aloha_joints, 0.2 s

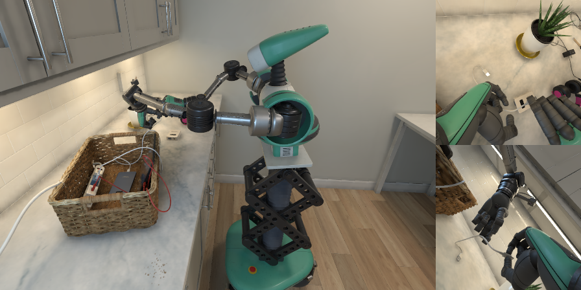R joints 113 56 -121 124 -12 -53 89, 589 -126 1061, 80 -4 -60, 55 45 70, 0, tips 17 36 106, 20 53 108, 6 45 63, -10 42 56, -22 42 51. L joints 98 5 -84 38 118 -83 46, 574 -69 1048, -66 -53 -53, -70 19 69, 9, tips 18 -30 107, 18 -65 108, 6 -43 74, -10 -40 66, -21 -39 60. Torso joints 259. Base. Camera 236 1007 1494, 4 -88 -47, -100 -5 1
[1.711, 0.095, -1.472, 0.668, 2.051, -1.446, 0.801, 0.10, 0.018, -0.030, 0.107, 0.018, -0.065, 0.108, 0.006, -0.043, 0.074, -0.010, -0.040, 0.066, -0.021, -0.039, 0.060, 1.978, 0.971, -2.105, 2.161, -0.201, -0.931, 1.549, 0.00, 0.017, 0.036, 0.106, 0.020, 0.053, 0.108, 0.006, 0.045, 0.063, -0.010, 0.042, 0.056, -0.022, 0.042, 0.051, 0.259, 0.000, 0.000, 0.000]

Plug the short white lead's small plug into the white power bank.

[1.708, 0.090, -1.474, 0.658, 2.050, -1.445, 0.799, 0.10, 0.018, -0.029, 0.107, 0.018, -0.065, 0.108, 0.005, -0.043, 0.074, -0.010, -0.040, 0.067, -0.021, -0.039, 0.060, 1.970, 0.967, -2.106, 2.157, -0.208, -0.933, 1.555, 0.00, 0.018, 0.041, 0.103, 0.021, 0.047, 0.104, 0.006, 0.045, 0.063, -0.011, 0.042, 0.056, -0.021, 0.042, 0.051, 0.258, 0.000, 0.000, -0.001]
